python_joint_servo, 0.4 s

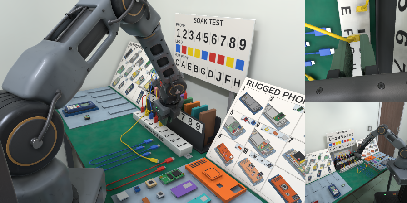R joints 34 45 97 44 28 -113, 535 -252 893, 41 11 -90, 61 -77 19, 15. Torso joints 548. Base. Camera -269 -231 1307, 92 3 -39, 3 -100 0
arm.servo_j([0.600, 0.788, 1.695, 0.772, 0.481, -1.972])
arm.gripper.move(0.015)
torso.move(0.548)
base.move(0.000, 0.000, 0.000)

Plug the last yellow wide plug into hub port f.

arm.servo_j([0.646, 0.868, 1.645, 0.988, 0.546, -2.109])
arm.gripper.move(0.000)
